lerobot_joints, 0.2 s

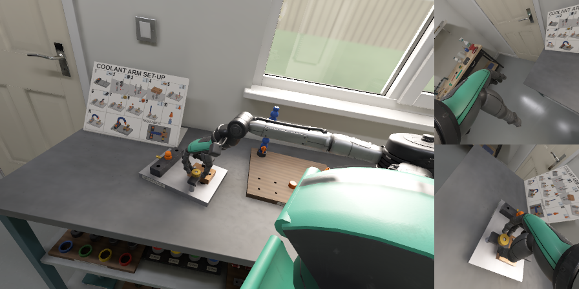R joints 101 108 -100 118 84 -46 0, 423 -445 83, -1 -2 -100, 98 19 -1, 33, tips 15 22 124, 24 71 125, 6 71 125, -10 40 66, -21 39 59. L joints 121 -4 -48 55 50 -112 45, 555 -38 488, 0 0 -100, -100 0 0, 96, tips 15 12 123, 21 -106 124, 4 -106 125, -13 -107 122, -28 -104 102. Torso joints 200. Base. Head -53 26. Camera 135 -74 488, 45 -72 -53, -79 -60 14
{"right_j1.pos": 101.5, "right_j2.pos": 107.7, "right_j3.pos": -100.3, "right_j4.pos": 118.3, "right_j5.pos": 83.8, "right_j6.pos": -45.8, "right_j7.pos": 0.2, "right_grip.pos": 35, "right_thumb_x.pos": 15.3, "right_thumb_y.pos": 22.5, "right_thumb_z.pos": 124.0, "right_index_x.pos": 23.9, "right_index_y.pos": 70.8, "right_index_z.pos": 125.4, "right_middle_x.pos": 6.4, "right_middle_y.pos": 70.9, "right_middle_z.pos": 125.4, "right_ring_x.pos": -9.7, "right_ring_y.pos": 40.1, "right_ring_z.pos": 65.8, "right_little_x.pos": -21.5, "right_little_y.pos": 39.1, "right_little_z.pos": 59.4, "left_j1.pos": 121.3, "left_j2.pos": -3.9, "left_j3.pos": -48.3, "left_j4.pos": 54.9, "left_j5.pos": 49.7, "left_j6.pos": -112.1, "left_j7.pos": 44.6, "left_grip.pos": 100, "left_thumb_x.pos": 15.1, "left_thumb_y.pos": 12.0, "left_thumb_z.pos": 123.1, "left_index_x.pos": 21.1, "left_index_y.pos": -105.7, "left_index_z.pos": 124.2, "left_middle_x.pos": 4.0, "left_middle_y.pos": -106.2, "left_middle_z.pos": 125.3, "left_ring_x.pos": -12.5, "left_ring_y.pos": -106.9, "left_ring_z.pos": 121.5, "left_little_x.pos": -28.1, "left_little_y.pos": -104.4, "left_little_z.pos": 102.2, "t1.pos": 199.6, "forward.pos": 0.0, "left.pos": 0.0, "turn_left.pos": 0.0, "pan.pos": -53.4, "tilt.pos": 26.3}

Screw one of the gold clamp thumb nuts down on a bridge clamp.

{"right_j1.pos": 105.9, "right_j2.pos": 103.7, "right_j3.pos": -103.3, "right_j4.pos": 108.0, "right_j5.pos": 108.1, "right_j6.pos": -52.2, "right_j7.pos": -38.6, "right_grip.pos": 35, "right_thumb_x.pos": 15.2, "right_thumb_y.pos": 22.7, "right_thumb_z.pos": 124.0, "right_index_x.pos": 23.9, "right_index_y.pos": 71.2, "right_index_z.pos": 125.4, "right_middle_x.pos": 6.4, "right_middle_y.pos": 70.9, "right_middle_z.pos": 125.3, "right_ring_x.pos": -9.8, "right_ring_y.pos": 40.2, "right_ring_z.pos": 65.3, "right_little_x.pos": -21.3, "right_little_y.pos": 39.1, "right_little_z.pos": 59.4, "left_j1.pos": 121.5, "left_j2.pos": -4.0, "left_j3.pos": -48.3, "left_j4.pos": 54.6, "left_j5.pos": 49.7, "left_j6.pos": -112.1, "left_j7.pos": 44.4, "left_grip.pos": 100, "left_thumb_x.pos": 15.1, "left_thumb_y.pos": 12.0, "left_thumb_z.pos": 123.1, "left_index_x.pos": 21.1, "left_index_y.pos": -105.7, "left_index_z.pos": 124.2, "left_middle_x.pos": 4.0, "left_middle_y.pos": -106.2, "left_middle_z.pos": 125.3, "left_ring_x.pos": -12.5, "left_ring_y.pos": -106.9, "left_ring_z.pos": 121.5, "left_little_x.pos": -28.1, "left_little_y.pos": -104.4, "left_little_z.pos": 102.2, "t1.pos": 198.9, "forward.pos": -0.1, "left.pos": -0.1, "turn_left.pos": 0.0, "pan.pos": -53.3, "tilt.pos": 26.3}
